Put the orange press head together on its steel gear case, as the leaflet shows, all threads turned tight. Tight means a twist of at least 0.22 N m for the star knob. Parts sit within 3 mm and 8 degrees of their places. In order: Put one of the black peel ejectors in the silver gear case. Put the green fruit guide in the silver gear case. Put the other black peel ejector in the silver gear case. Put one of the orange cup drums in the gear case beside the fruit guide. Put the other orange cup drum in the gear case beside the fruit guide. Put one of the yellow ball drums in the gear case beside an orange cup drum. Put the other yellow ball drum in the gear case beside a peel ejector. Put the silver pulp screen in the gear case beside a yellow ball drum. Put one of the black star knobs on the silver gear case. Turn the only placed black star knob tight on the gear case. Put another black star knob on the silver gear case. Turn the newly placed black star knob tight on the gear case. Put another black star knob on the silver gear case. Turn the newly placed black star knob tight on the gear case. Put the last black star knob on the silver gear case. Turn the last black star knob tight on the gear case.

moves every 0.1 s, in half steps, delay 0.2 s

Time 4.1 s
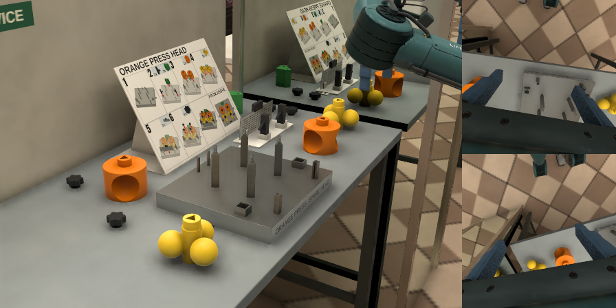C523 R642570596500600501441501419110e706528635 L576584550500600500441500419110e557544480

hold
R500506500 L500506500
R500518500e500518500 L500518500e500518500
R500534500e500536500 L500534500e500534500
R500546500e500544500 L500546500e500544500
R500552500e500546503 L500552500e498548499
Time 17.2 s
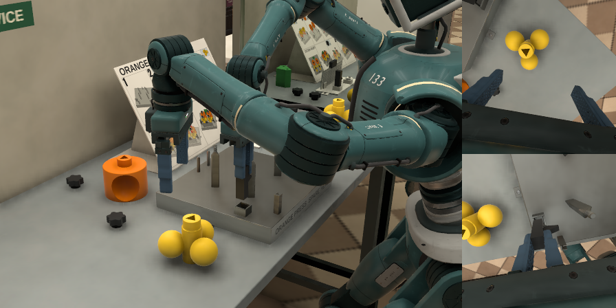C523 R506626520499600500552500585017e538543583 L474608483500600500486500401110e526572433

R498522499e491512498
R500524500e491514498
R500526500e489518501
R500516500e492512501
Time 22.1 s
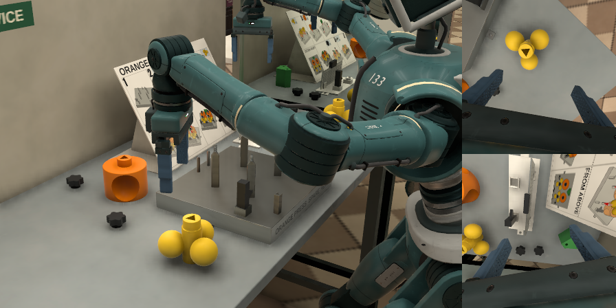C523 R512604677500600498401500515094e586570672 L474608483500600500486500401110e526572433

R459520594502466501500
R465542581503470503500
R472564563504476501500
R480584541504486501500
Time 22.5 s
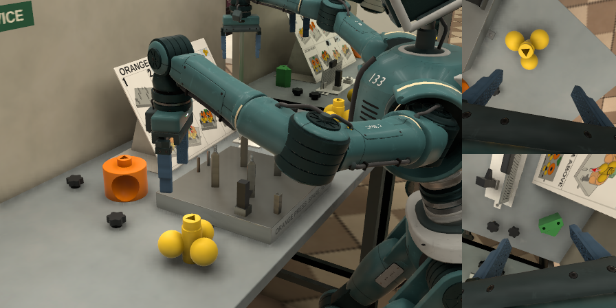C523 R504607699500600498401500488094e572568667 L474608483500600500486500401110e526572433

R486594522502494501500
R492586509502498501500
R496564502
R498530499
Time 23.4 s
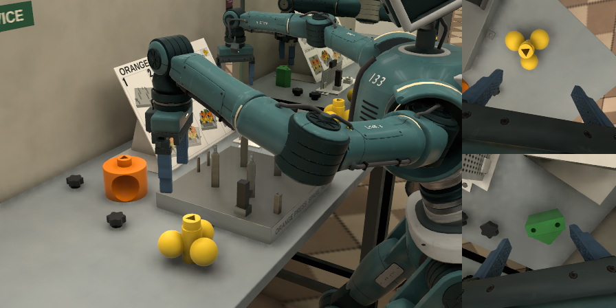C523 R500632707500600500402500478094e563579665 L474608483500600500486500401110e526572433

R514438496503534500500
R525460495504554498500
R533482499504564495500e539484513
R534494498504566495500
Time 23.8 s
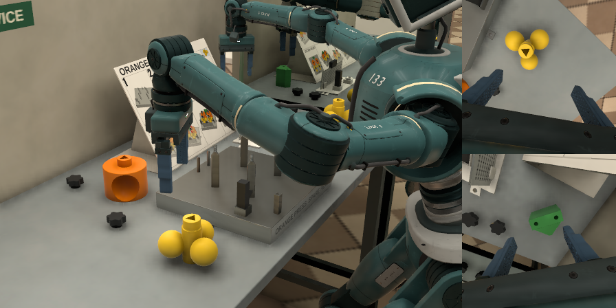C523 R502622706500600501400500491072e565575666 L474608483500600500486500401110e526572433

R531500495503566497500
R532500496504568498500
R532500496504568498500
R531500495503568497500
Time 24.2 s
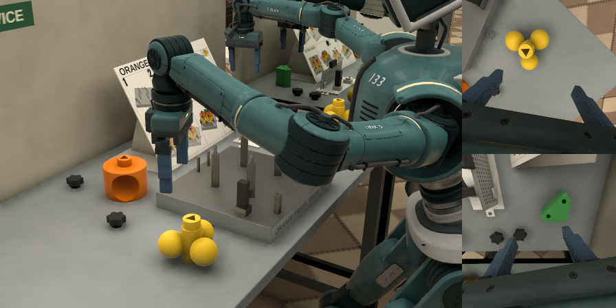C523 R510620706503600503411502546072e576573670 L474608483500600500486500401110e526572433

R530500496504568495500
R524500497503566497500
R523500498503566497500
R521500497501566496500
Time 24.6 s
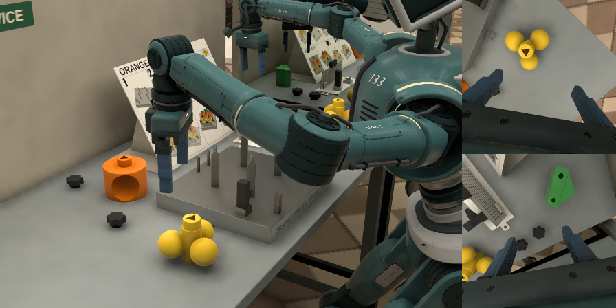C523 R516620705506600503440501580072e581574671 L474608483500600500486500401110e526572433

R517500496501566496500e507496501
R513500498501568496500e504490498
R508500497501566496500e498494499
R505500497500566494500
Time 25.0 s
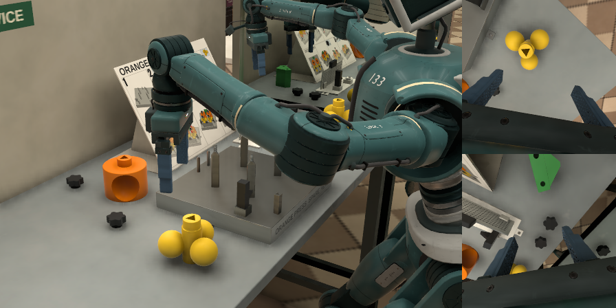C523 R520620705509600500487501599072e583574672 L474608483500600500486500401110e526572433

R501500498498566496500
R500500500498568496500
R500500500498568496500
R498500499498568496500
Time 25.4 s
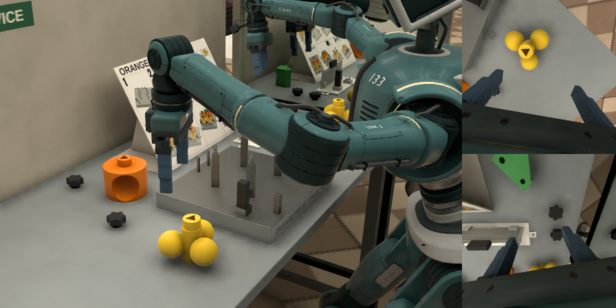C523 R521620704510599494537502593072e582573672 L474608483500600500486500401110e526572433

R493500499498566496500
R490500499498566496500
R487500500500566497500
R485500503498566499500
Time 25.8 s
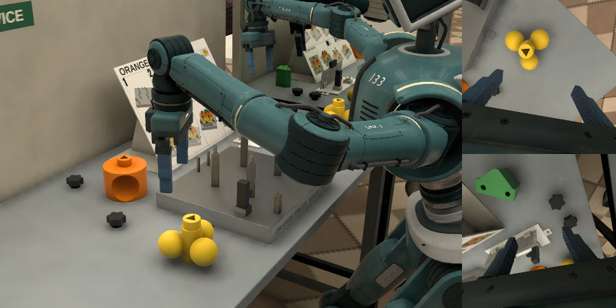C523 R521620704507599486582502557072e580574671 L474608483500600500486500401110e526572433

R480500504497568500500
R478500504497568497500
R473500503498566499500
R469500505497566500500
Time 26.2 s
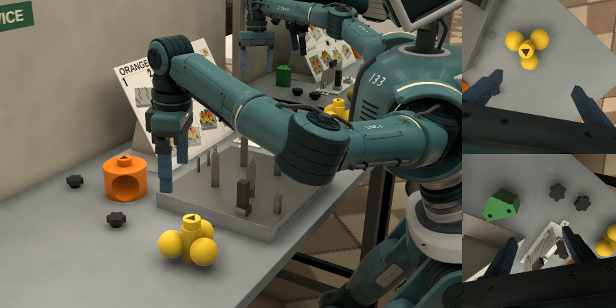C523 R517620705501598482599502515072e579574671 L474608483500600500486500401110e526572433

R468500507496566502500
R465500507499566502500e491492495
R462500507499566502500
R464500508497566503500
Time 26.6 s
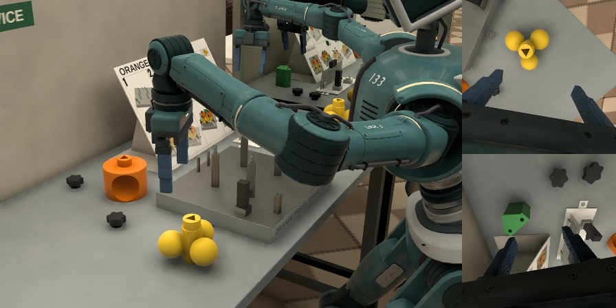C523 R511620706491598481593502464072e575575670 L474608483500600500486500401110e526572433

R464502508496566502500
R462502510497566500500
R462512510499566502500
R467528508499562502500
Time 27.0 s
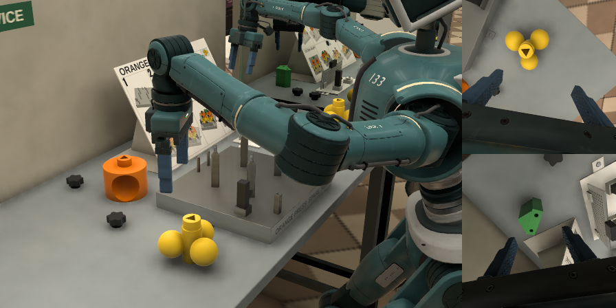C523 R503620707481597486564501423072e573574669 L474608483500600500486500401110e526572433

R479548506499542502500
R490558502499518502500
R497538503500506500500
hold
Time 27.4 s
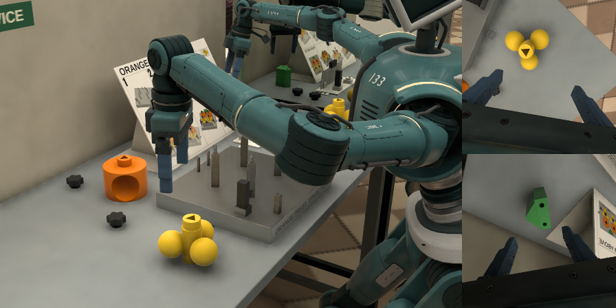C523 R496626709475597493526500404072e571576668 L474608483500600500486500401110e526572433

R500500500
hold
hold
hold
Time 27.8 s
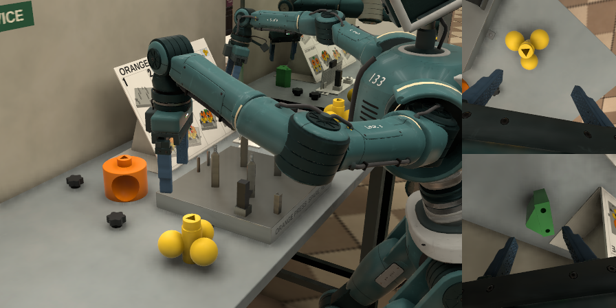C523 R495631709475597494524500403072e571577669 L474608483500600500486500401110e526572433

R503500500
hold
hold
hold
R498518499
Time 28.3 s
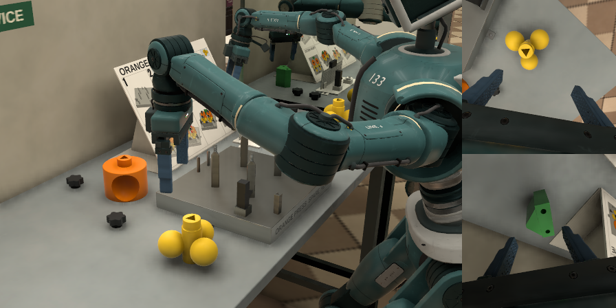C523 R496631709475597494524500403072e571577669 L474608483500600500486500401110e526572433

R497536497500500503500
R497542497
R498538499
R498536499
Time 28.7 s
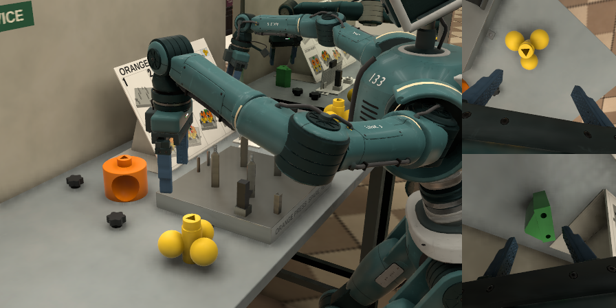C523 R495636709474596494524500403072e572579669 L474608483500600500486500401110e526572433

R500532500
R500520500
hold
hold
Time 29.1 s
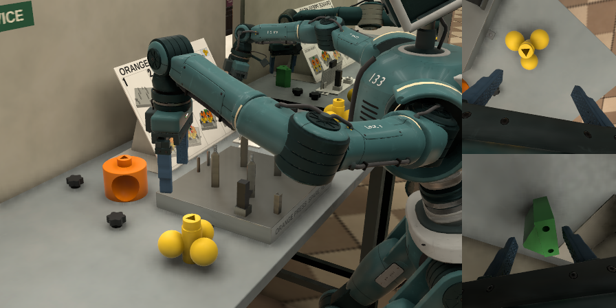C523 R495644709474596494524500403072e571582669 L474608483500600500486500401110e526572433

R500500500500500500460
R502500501500502500460
R500500500500500500460
R500500500500500500460
